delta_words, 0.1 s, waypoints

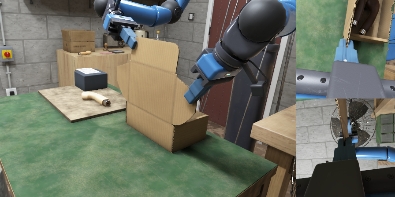R -36 83 735, 52 47 -71, 77 9 63, 2. L 116 177 540, -37 81 45, 78 0 63, 2. Base. Camera 1179, 2 33 94, 100 -6 0

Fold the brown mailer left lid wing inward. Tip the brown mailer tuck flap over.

R right 5 down 1 away 4 tipnear 5 tipleft 6 close 2 L down 1 away 1 tipaway 0 close 2 B500501500
